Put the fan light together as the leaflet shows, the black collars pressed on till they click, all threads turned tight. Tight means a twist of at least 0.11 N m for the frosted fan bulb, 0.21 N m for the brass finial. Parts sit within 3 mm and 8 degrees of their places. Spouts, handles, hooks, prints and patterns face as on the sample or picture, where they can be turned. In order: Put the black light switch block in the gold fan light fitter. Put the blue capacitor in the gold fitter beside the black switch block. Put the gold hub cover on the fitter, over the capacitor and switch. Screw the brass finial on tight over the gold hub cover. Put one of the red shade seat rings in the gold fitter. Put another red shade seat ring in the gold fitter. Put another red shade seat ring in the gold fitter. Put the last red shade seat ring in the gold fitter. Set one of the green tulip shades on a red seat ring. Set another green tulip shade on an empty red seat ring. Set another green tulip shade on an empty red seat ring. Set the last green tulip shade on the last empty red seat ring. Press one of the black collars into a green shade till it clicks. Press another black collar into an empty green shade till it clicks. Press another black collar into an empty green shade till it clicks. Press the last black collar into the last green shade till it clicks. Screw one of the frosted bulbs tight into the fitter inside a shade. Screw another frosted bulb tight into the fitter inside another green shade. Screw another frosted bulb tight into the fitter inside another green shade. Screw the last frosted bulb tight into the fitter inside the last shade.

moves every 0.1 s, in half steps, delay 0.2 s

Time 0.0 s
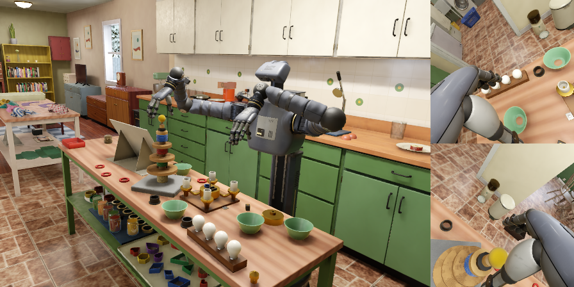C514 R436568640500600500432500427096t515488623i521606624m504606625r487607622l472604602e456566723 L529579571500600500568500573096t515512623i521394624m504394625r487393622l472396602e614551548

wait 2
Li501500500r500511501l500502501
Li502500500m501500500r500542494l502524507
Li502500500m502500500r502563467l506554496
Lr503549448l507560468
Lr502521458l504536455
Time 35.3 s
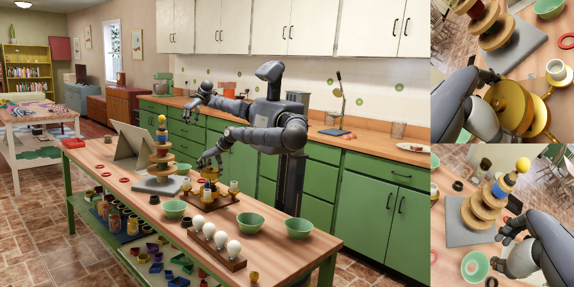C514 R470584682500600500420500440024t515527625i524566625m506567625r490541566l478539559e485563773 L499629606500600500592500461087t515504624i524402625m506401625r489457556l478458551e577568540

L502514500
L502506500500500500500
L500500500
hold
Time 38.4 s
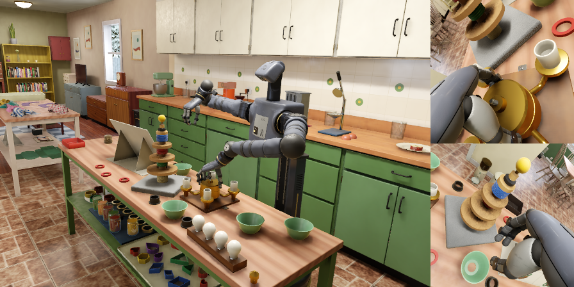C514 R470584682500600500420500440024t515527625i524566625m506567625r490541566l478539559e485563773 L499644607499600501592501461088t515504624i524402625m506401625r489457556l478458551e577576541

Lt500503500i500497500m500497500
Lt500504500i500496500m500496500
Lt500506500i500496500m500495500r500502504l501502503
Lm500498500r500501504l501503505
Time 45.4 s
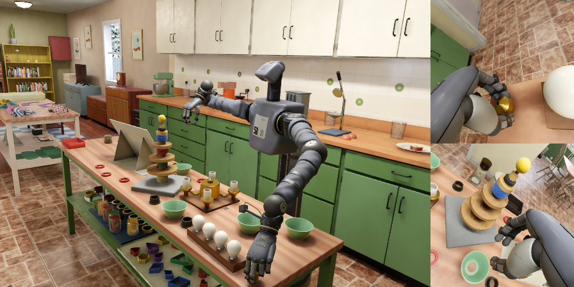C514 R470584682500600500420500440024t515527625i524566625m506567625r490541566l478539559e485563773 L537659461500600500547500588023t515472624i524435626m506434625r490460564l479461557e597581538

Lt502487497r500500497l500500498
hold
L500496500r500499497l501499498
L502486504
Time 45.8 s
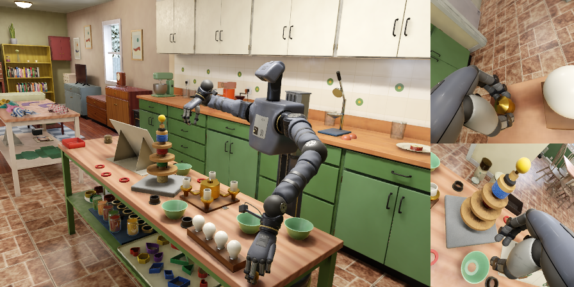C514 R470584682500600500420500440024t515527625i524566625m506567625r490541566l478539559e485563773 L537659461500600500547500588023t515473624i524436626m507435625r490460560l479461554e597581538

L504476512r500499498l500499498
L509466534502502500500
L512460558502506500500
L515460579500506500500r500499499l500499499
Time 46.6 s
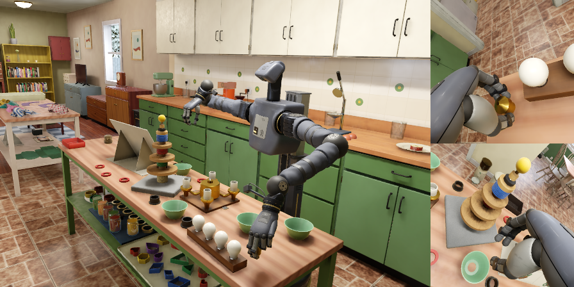C514 R470584682500600500420500440024t515527625i524566625m506567625r490541566l478539559e485563773 L540648480500600499552500585023t515473624i524436626m507435625r490458557l478458551e616575540

L486472605502510500500
L480474603502510500500
L476476603502510500500
L470478601502510500500
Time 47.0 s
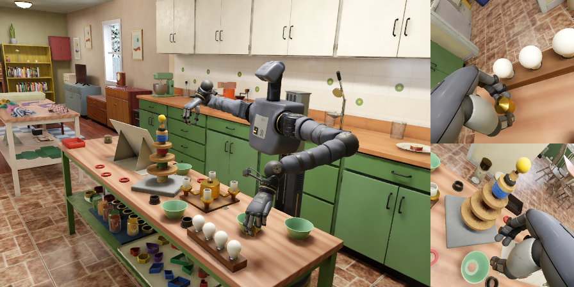C514 R470584682500600500420500440024t515527625i524566625m506567625r490541566l478539559e485563773 L538642502500600499557501582023t515473624i524436626m507435625r490458556l478458551e627573544

L466480601502510500500
L462480600502512500500
L462482600500512498500
L460482598500512498500e457496484
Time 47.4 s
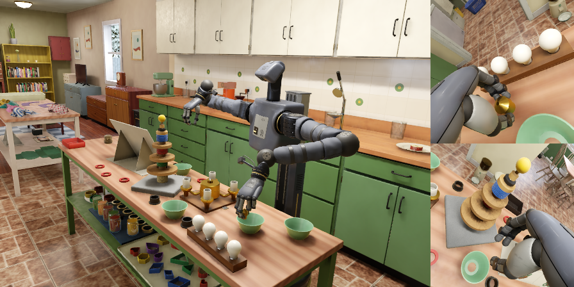C514 R470584682500600500420500440024t515527625i524566625m506567625r490541566l478539559e485563773 L532637523499600500563500577023t515473624i524436626m507435625r490458556l478458551e628573544

Re502496502 L458482598502512500500e449490484
L456482598502514500500
L456482598500514500500
L456484598500514500500
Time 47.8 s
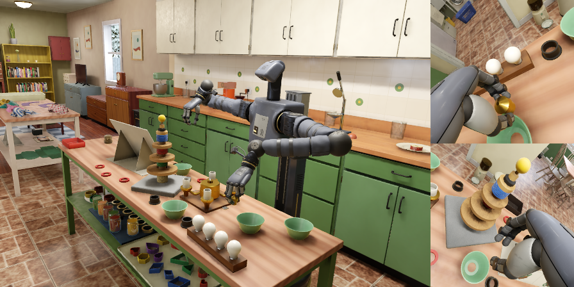C514 R470584682500600500420500440024t515527625i524566625m506567625r490541566l478539559e485562773 L523633545500600500570500571023t515473624i524436626m507435625r490458556l478458551e620572541

Re500502500 L456484598500514500500e418488489
L458484598502514500500
L460484598502514500500
L460486600500514500500
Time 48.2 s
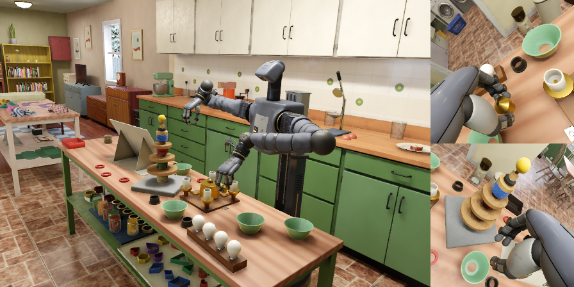C514 R470585682500600500420500440024t515527625i524566625m506567625r490541566l478539559e485562773 L514630565500600500577500564023t515473624i524436626m507435625r490458556l478458551e603571538

L462488600500516500500e395488516
L464488600502516500500e401486520
L466490597502516500500e405490526
L471494585500514500500e415496527
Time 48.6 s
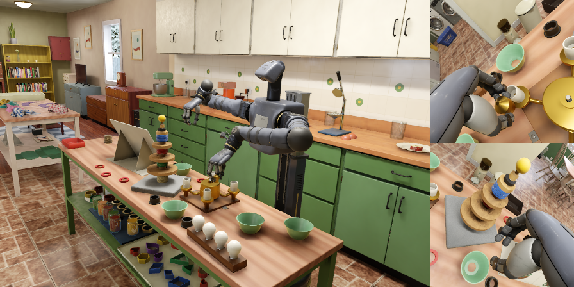C514 R470584682500600500420500440024t515527625i524566625m506567625r490541566l478539559e485562773 L505627587500600500584500555023t515473624i524436626m507435625r490458556l478458551e582569539

L479498569500512500500e433498525
L486504549500508502500e455500518
L491508532500506500500
L497506514
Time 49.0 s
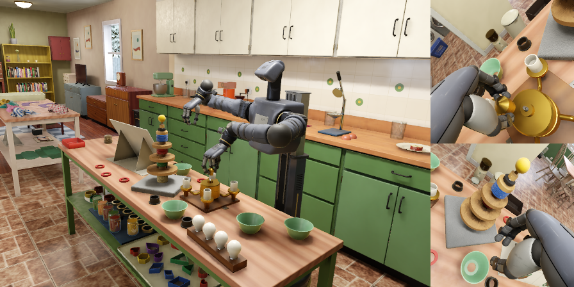C514 R470584682500600500420500440024t515527625i524566625m506567625r490541566l478539559e486562773 L499626603500600500589500546023t515473624i524436626m507435625r490458556l478458551e564567545

L498500504
hold
hold
L500502500
L500506500498500500500
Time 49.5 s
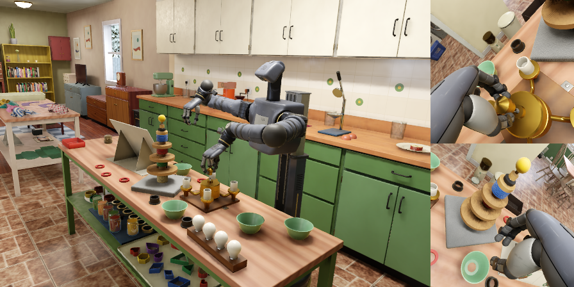C514 R470584682500600500420500440024t515527625i524566625m506567625r490541566l478539559e485563773 L499627606500600500589500545023t515473624i524436626m507435625r490458556l478458551e560568547

L500510502496500498500
L502512502496500498500
L502512502496500498500
L502510500496500498500
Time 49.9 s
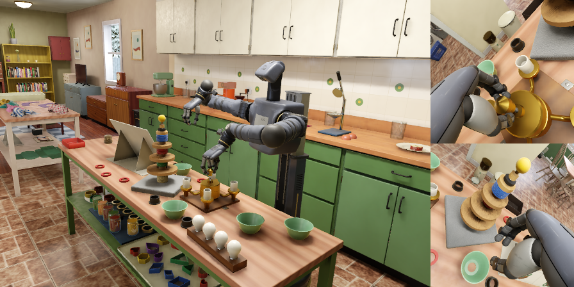C514 R470584682500600500420500440024t515527625i524566625m506567625r490541566l478539559e485563773 L499628607501600498589500545023t515473624i524436626m507435625r490458556l478458551e559568547

L500510500
L500510500
L500510500t503487497r500499500
L500510500
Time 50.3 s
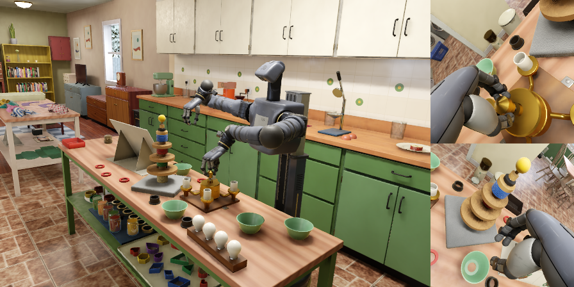C514 R470584682500600500420500440024t515527625i524566625m506567625r490541566l478539559e485563773 L499631607502600496589500545023t515473624i524436626m507435625r490458556l478458551e557569548

L500508500
hold
L500500502
L500500502
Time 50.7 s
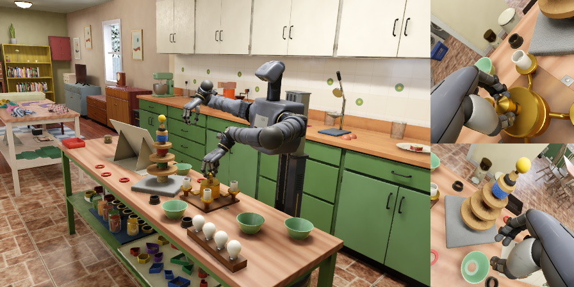C514 R470584682500600500420500440024t515527625i524566625m506567625r490541566l478539559e485563773 L499633606502600496589500545022t517473624i524436626m507435625r490457556l478458551e557571548

hold
L500500500500522500500t500486497i498508498m499506498
L500502500500562500500e559488470
Re500500500 L502502500500592500500m500506498
L502500500500600502500t501486496
L502500500500594500500e561478480
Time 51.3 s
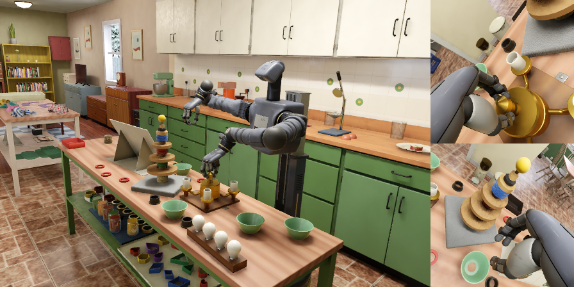C514 R470584682500600500420500440024t515527625i524566625m506567625r490541566l478539559e486562773 L499633607502600496597499526021t516472625i524436626m506436625r490457556l478458551e562570546

L500498500500582500500t500489497i499508497e536464491
L500496500500572502500
L500496500502568502500
L500496500502566502500
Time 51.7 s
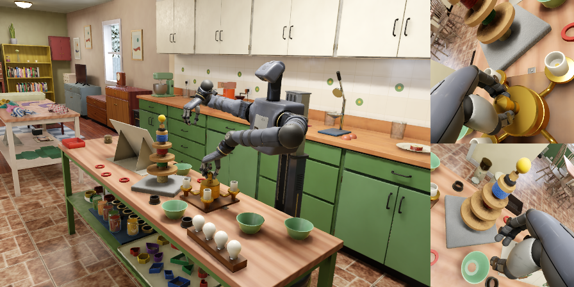C514 R470584682500600500420500440024t515527625i524566625m506567625r490541566l478539559e485563773 L499634606499600495592499460018t517470624i523436626m506436625r490457556l478458551e575565541

L498496500500564502500e492522500
L498496500500568500500e486554501
Re500502502 L500496500500580500500e474564505
L500496500500590500500t498489497
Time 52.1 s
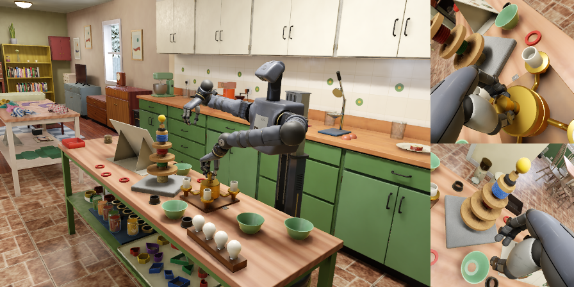C514 R470584682500600500420500440024t515527625i524566625m506567625r490541566l478539559e485562773 L499634606496600497563500422019t517470624i524436625m506437625r490457556l478458551e575565541

L500496500500598500500
L500496500502596500500t498492498i499506499m500503499
L500496502502566500500t500497500i500502500m500501500
L502496502500526500500t501501500i500499500m500499500
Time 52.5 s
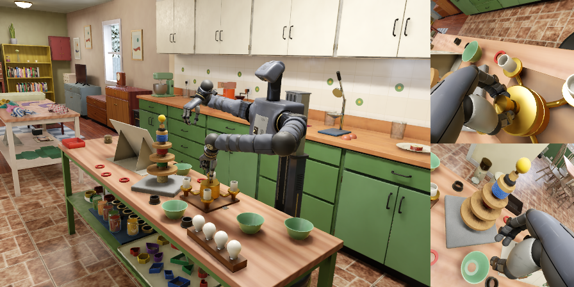C514 R470584682500600500420500440024t515527625i524566625m506567625r490541566l478539559e485563773 L499634606495600499505499400019t516470624i524436625m506437625r490457556l478458551e566575544

L502496502498472500500t500502500i500498500m500497500e522490489
L502496500498426498500t500502500i500497500m500496500
L502498500500406498500t500503500i500496500m500496500e563478473
L502498500502404498500t499505499i500494499m500494499r500502503l501502502
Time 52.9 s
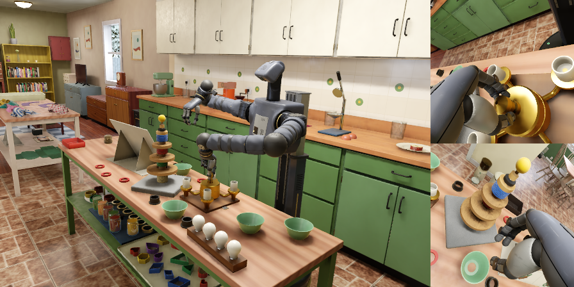C514 R470584682500600500420500440024t515527625i524566625m506567625r490541566l478539559e485563773 L498633606495600501485500401023t517473625i524434626m506435625r490457556l478458551e562576546

L502498500502414498500i500496500m500495500r500503504l501503503
L500498502502422500500t499503500i500498500m500497500r500502506l500502505
L500498502502426500500
L502498502502428500500e516504495
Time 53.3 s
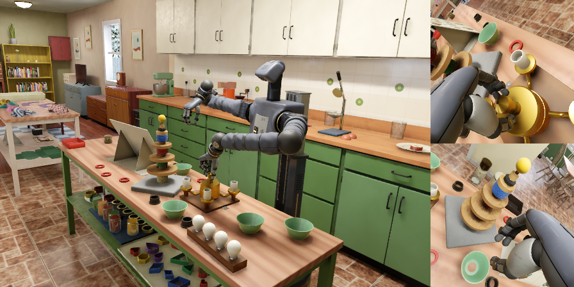C514 R470584682500600500420500440024t515527625i524566625m506567625r490541566l478539559e485563773 L499633606497600498550500413034t516477624i524428625m506428625r490459559l479460553e574572541

Re500500500 L500498502502428498500r500500502l501500502e504522498
L498498500502422498500r500500502
L498498498500416500500r500500502l501500502
L498498500500410500500r500500502l500500502
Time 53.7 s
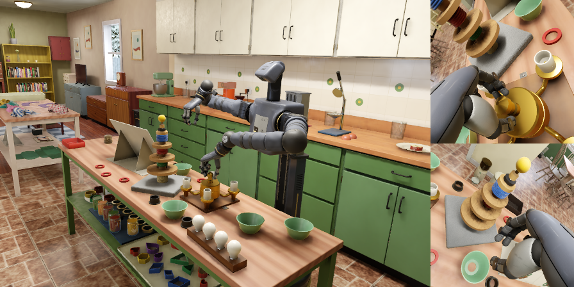C514 R470584682500600500420500440024t515527625i524566625m506567625r490541566l478539559e485563773 L499633607499600498587500450036t516479624i524428626m506428625r490460563l478461557e578572540

L498498500502404500500
L498498500502402500500e417512533
L500498500500402500500
L500498500500402500500
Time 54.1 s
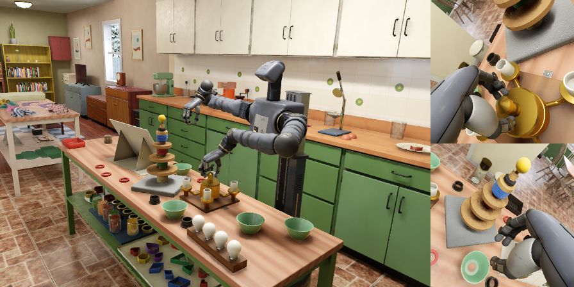C514 R470584682500600500420500440024t515527625i524566625m506567625r490541566l478539559e485563773 L499632606500600499599500513036t516479624i524428626m506428625r490460566l478461559e569576543

L500500502500402500500e408490556
L500500500500418498500t499495500i500506500m500505500e422460553
L500498500498452498500e455460530
L502500500498480498500t500495500i500506500m500505500
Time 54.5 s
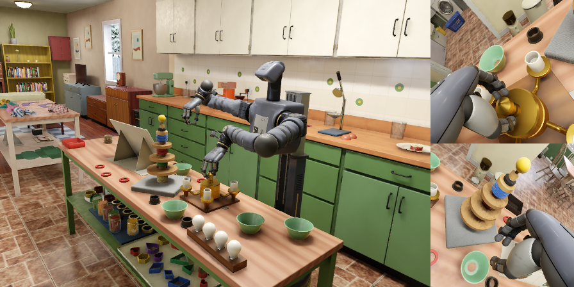C514 R470584682500600500420500440024t515527625i524566625m506567625r490541566l478539559e485563773 L499632607499600501566500575036t516479624i524428626m506428625r490460566l478461560e551578552

Lt500495500i500506500m500505500
Lt500500499i500501500m500505500
Lt500497499i499502499m500501499
Lt500491498i499504499m500502499r500500499l501500499
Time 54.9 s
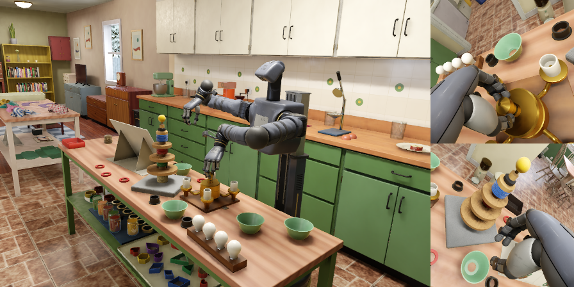C514 R470584682500600500420500440024t515527625i524566625m506567625r490541566l478539559e485563773 L499632607500600500548500588026t515474625i524434626m506433625r490460566l478461560e545573557

L500500500500518500500t501486497i499507498m500504498r500500497l501500497e510468492
L500498500500556500500t501486497m500505498e537454473
L502498498502586500500i499508498m500506498r500500497l501500497
L502498498502596500500i499507498r500500497l501499497
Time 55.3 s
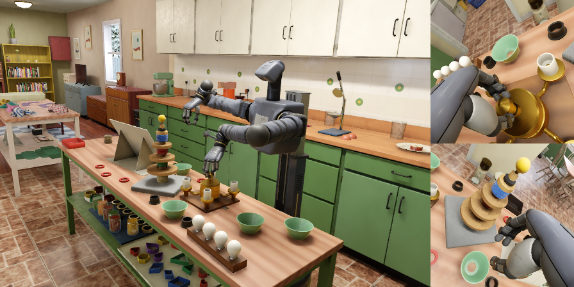C514 R470584682500600500420500440024t515527625i524566625m506567625r490541566l478539559e485562773 L499632607500600500557500582024t515473624i524435626m506434625r490460564l479461558e545571556

L502500498500598500500
L500500500500600502500r500500497l500500498
L500500500500596502500l500500498e581490469
L502500498500590500500r500499497
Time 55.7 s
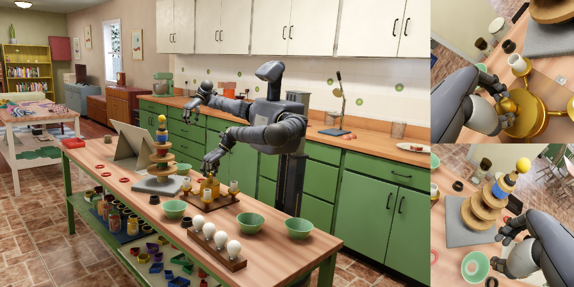C514 R470584682500600500420500440024t515527625i524566625m506567625r490541566l478539559e485563773 L499632607501600500596499526023t516473624i524435626m507435625r490460560l479460554e562567546

L502500500500584500500
L500500500502576500500t499487497l500499499
L500500498502568500500
L500500498502566500500r500499499l500499499
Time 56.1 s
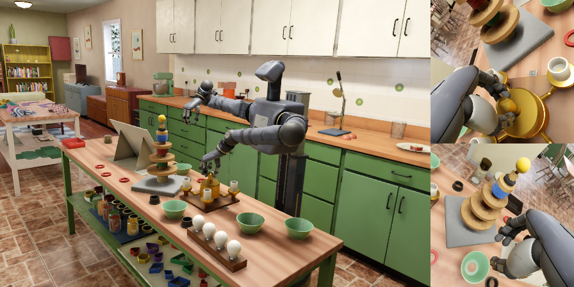C514 R470584682500600500420500440024t515527625i524566625m506567625r490541566l478539559e485562773 L499632607500600499593499463023t516472624i524435626m507434625r490459558l479460552e575564541

L500500500500566500500e492518500
L500500500500568500500e486548501
L500500498500572500500r499499499l500499499e478562503
L500500498500582500500
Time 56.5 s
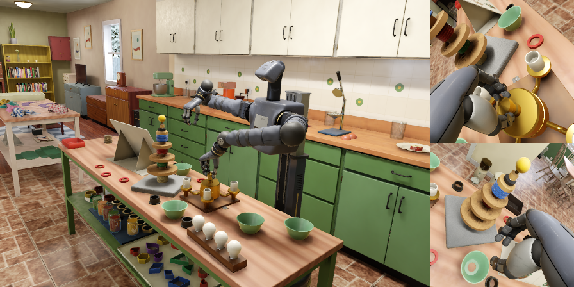C514 R470584682500600500420500440024t515527625i524566625m506567625r490541566l478539559e485563773 L499632607500600500565500424023t516473625i524435626m507434625r490458557l478459551e575564541

L500500500500592500500
L500500500500598500500
L500500500500592500500t499491498i499506499m500504499
L500500500500560500500t500497500i500502500m500501500
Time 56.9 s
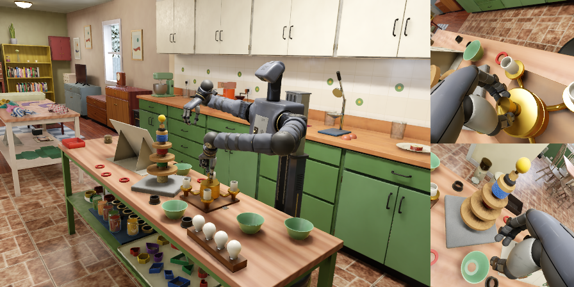C514 R470584682500600500420500440024t515527625i524566625m506567625r490541566l478539559e485563773 L499632606500600500509500400023t516472625i524435626m507434625r490457556l478458551e567575543

L500500500500518500500t500501500i500499500m500499500
L500500500498464502500t500502500i500497500m500497500e529492485
L502500500498422502500t500503500i500496500m500496500
L502500498500402500500t500504500i500495500m500495500r500500501l500500501e573476467
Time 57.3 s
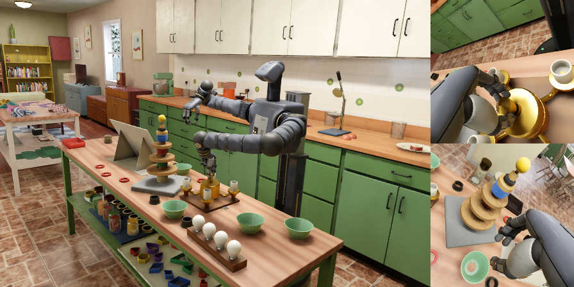C514 R470584682500600500420500440024t515527625i524566625m506567625r490541566l478539559e485563773 L499632607500600500477500403026t516474625i525434626m507433626r490457556l478458551e558577548

L502500500502402500500m500497500r500503503l500501501
L500498502502412502500r500502506l501502505
L500498502500420502500i499499500r500501504l501501503
L500500500500424500500r500500503l501501505
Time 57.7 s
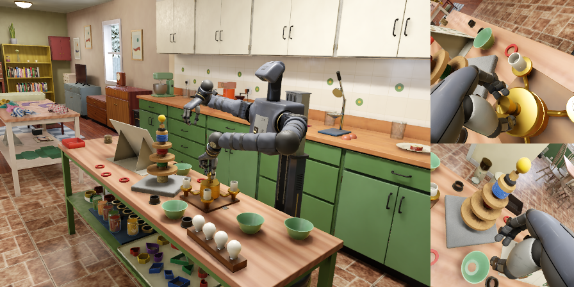C514 R470584682500600500420500440024t515527625i524566625m506567625r490541566l478539559e485563773 L499632606500600500544500410035t516478625i525428626m507428626r490459558l478459552e571573542

L500500500502426500500r500500502l500501504e516500495
Re502496502 L500500500502428500500r500500502l500501504e508524498
L500500500500424500500r500500502
L500500500500418500500r500500502l501500501
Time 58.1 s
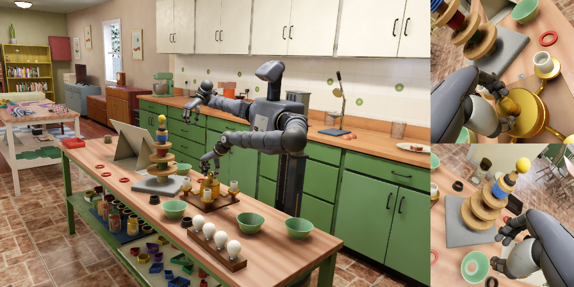C514 R470584682500600500420500440024t515527625i524566625m506567625r490541566l478539559e485562773 L499632607500600500584500446036t516478625i524428626m507428626r490460563l478461558e577570540

L498498500500412500500r500500502
L498498500500406500500r500500502
L498500500500400500500
L498500500500400500500e406516544
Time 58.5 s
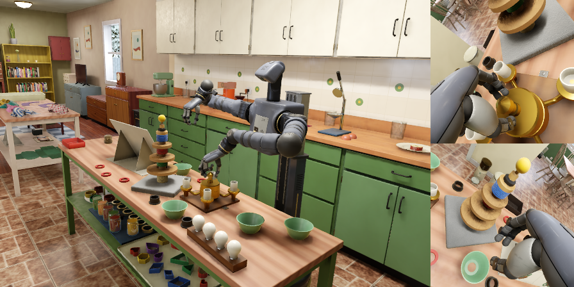C514 R470584682500600500420500440024t515527625i524566625m506567625r490541566l478539559e486562773 L499632607500600501600500504036t516479625i524428626m507428626r490460565l479461559e573575541

L498500500498400500500
L500502502498400498500e402486558
L502502502498416498500t499493500i500507500m500506500e420458551
L500498500498452498500e453460534
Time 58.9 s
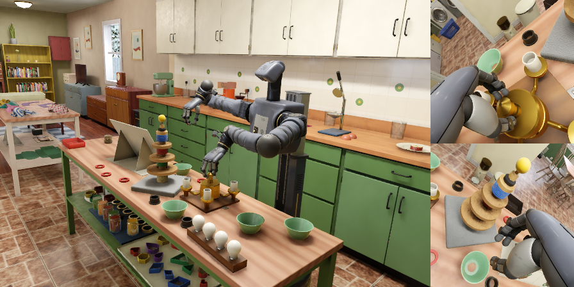C514 R470584682500600500420500440024t515527625i524566625m506567625r490541566l478539559e486562773 L499632607499600501571500570036t516479625i524428626m507428626r490460566l479461559e555579550

L500498500500480498500t500493499i500507499m500506499
L502500498500494498500t500499499i500507499m500501499
Lt501494499i500504499m500503499
Lt501489498i499505499m499504499r500500498l500500498
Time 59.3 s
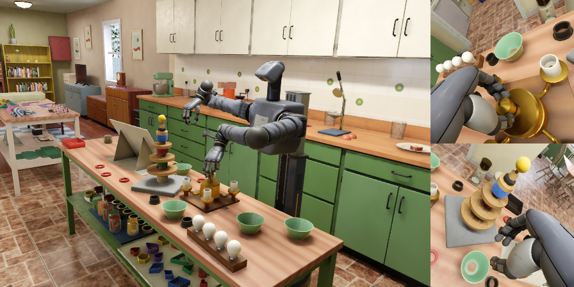C514 R470585682500600500420500440024t515527625i524566625m506567625r490541566l478539559e486562774 L499632607499600500546500589026t515474625i524434626m507433626r490460566l479461559e545573557

Lt501485496i499505498m499505498r500500497
L500500500500518500500i499506498r500500497l501500497e510470492
L500500498500556500500i499507498m500506498r500500497e537454473
L500498498500586500500t501487497r500500497l501499498
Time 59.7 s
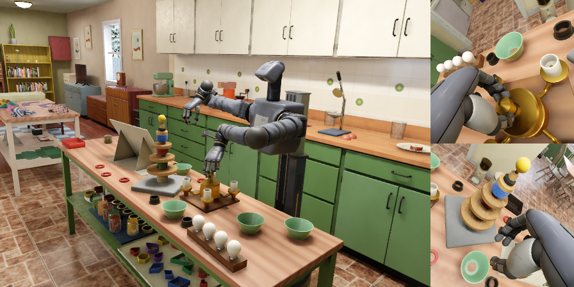C514 R470584682500600500420500440024t515527625i524566625m506567625r490541566l478539559e486562773 L499632607500600500547500588023t515472625i524435626m506434625r490460564l479461558e544573557

L502498498500596500500t501485496i499508498r500500497l500500498
L500500498500598500500r500500497l500500498
L500500500500600500500t500485496i498508498r500499497l500500498
L500498500500598502500l500499498e589492462
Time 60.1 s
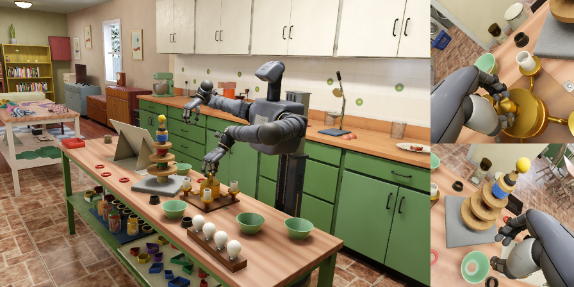C514 R470584682500600500420500440024t515527625i524566625m506567625r490541566l478539559e486562774 L499632607501600500589499546023t516473624i525435625m506434625r490460560l479460555e556567549

L502500498502592502500
L502500498502586500500r500499498l500499498
L500500500500578500500
L500500500500570500500
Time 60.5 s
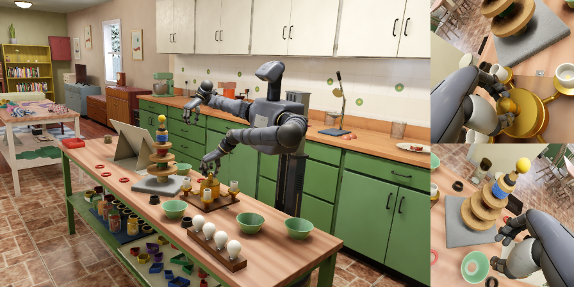C514 R470584682500600500420500440024t515527625i524566625m506567625r490541566l478539559e486562774 L499632607500600500598500478023t515472624i524435626m506434625r490459558l479460552e573566542

L500500498502566500500m500506498r500498499l500499499
L500500498502566500500
L500500500500568502500e484536503
L500500500500572500500e476562503
